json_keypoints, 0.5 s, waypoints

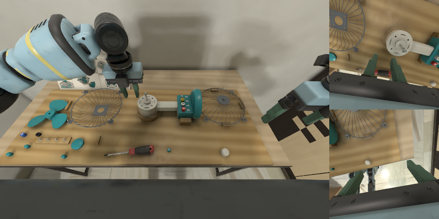R 374 -351 225, 1 0 -100, -2 -100 0, 110. L 509 127 182, 0 0 -100, 3 -100 0, 33. Base. Head 0 55. Camera 202 0 515, 58 0 -82, 0 -100 0
{"right": {"points": [372.7, -351.3, 345.4, 375.2, -285.9, 225.6, 372.0, -415.9, 225.1]}, "left": {"points": [509.1, 127.1, 302.0, 510.1, 100.6, 182.1, 508.6, 153.1, 182.0]}, "base": [0.0, 0.0, 0.000], "head": [0.001, 0.954]}

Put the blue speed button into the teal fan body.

{"right": {"points": [372.6, -351.3, 345.4, 375.1, -286.1, 225.6, 371.9, -416.0, 225.3]}, "left": {"points": [471.0, 307.4, 260.8, 475.6, 281.4, 140.8, 465.1, 332.9, 140.7]}, "base": [0.1, 0.1, 0.000]}
